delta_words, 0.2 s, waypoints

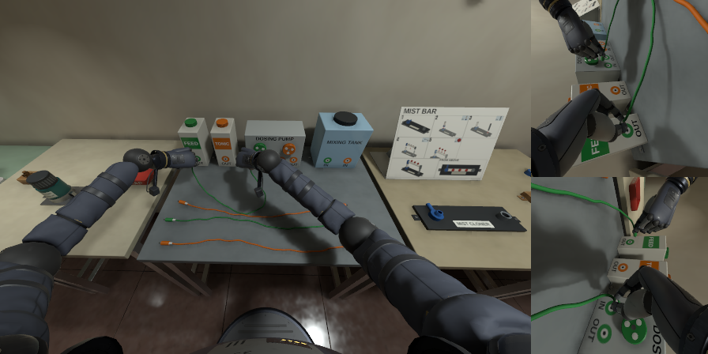R -63 507 547, 16 71 69, -97 -1 23, 0, tips 14 35 125, 16 54 126, 6 44 67, -10 42 59, -22 40 54. L -309 507 550, -13 70 70, -98 0 -19, 0, tips 15 -38 124, 16 -56 126, 6 -45 63, -10 -43 56, -22 -42 51. Base. Head 0 47. Camera 588, 0 73 68, 100 0 0

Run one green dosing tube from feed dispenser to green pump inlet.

R right 0 cw 1t501507498i500493498m500500500r500500500l501501499 L left 7 down 22 away 14 cw 10t500491497i501508497m500500501r500500500l500500500 B500500500 E500499
